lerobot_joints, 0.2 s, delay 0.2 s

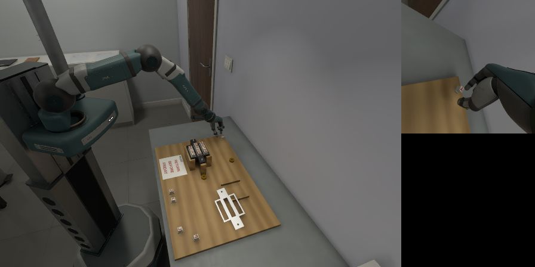R joints -41 70 76 -7 -28, 578 442 73, 27 -14 -95, 46 89 0, 14, tips 15 26 125, 15 67 126, 7 43 74. Torso joints 790. Base. Camera 667 -475 773, -17 77 -61, 98 22 1
{"j1.pos": -40.7, "j2.pos": 70.3, "j3.pos": 76.4, "j4.pos": -7.0, "j5.pos": -28.2, "grip.pos": 14, "thumb_x.pos": 15.1, "thumb_y.pos": 26.4, "thumb_z.pos": 124.7, "index_x.pos": 15.3, "index_y.pos": 66.7, "index_z.pos": 126.0, "middle_x.pos": 6.8, "middle_y.pos": 43.2, "middle_z.pos": 73.8, "t1.pos": 790.2, "forward.pos": 0.0, "left.pos": 0.0, "turn_left.pos": 0.0}

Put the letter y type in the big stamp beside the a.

{"j1.pos": -41.2, "j2.pos": 75.8, "j3.pos": 67.6, "j4.pos": -4.7, "j5.pos": -31.1, "grip.pos": 14, "thumb_x.pos": 15.2, "thumb_y.pos": 26.3, "thumb_z.pos": 124.7, "index_x.pos": 15.2, "index_y.pos": 66.9, "index_z.pos": 126.0, "middle_x.pos": 6.7, "middle_y.pos": 43.2, "middle_z.pos": 73.4, "t1.pos": 790.2, "forward.pos": -0.1, "left.pos": 0.0, "turn_left.pos": 0.0}
